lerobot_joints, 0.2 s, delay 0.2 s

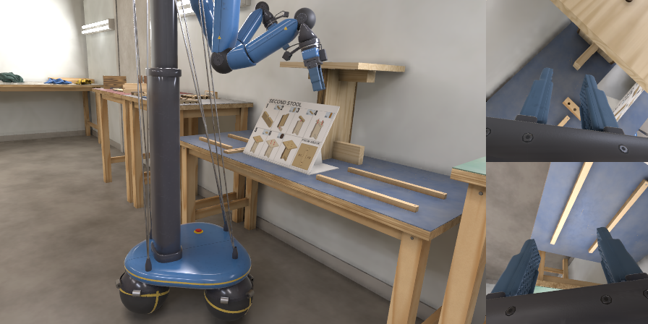R joints 48 -11 133 -1 -104 -2, 295 -461 1046, 19 -24 -95, 72 69 -3, 67. L joints 5 19 125 28 -113 151, 550 156 1214, 46 -40 -79, -67 -74 -2, 34. Torso joints 822. Base. Camera -463 -1422 1089, 43 86 -26, 90 -44 4
{"right_j1.pos": 48.1, "right_j2.pos": -10.9, "right_j3.pos": 132.6, "right_j4.pos": -1.0, "right_j5.pos": -103.6, "right_j6.pos": -2.4, "right_grip.pos": 72, "left_j1.pos": 4.6, "left_j2.pos": 19.0, "left_j3.pos": 125.3, "left_j4.pos": 28.3, "left_j5.pos": -113.4, "left_j6.pos": 151.4, "left_grip.pos": 36, "t1.pos": 822.2, "forward.pos": 0.0, "left.pos": 0.0, "turn_left.pos": 0.0}

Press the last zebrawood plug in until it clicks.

{"done": true}
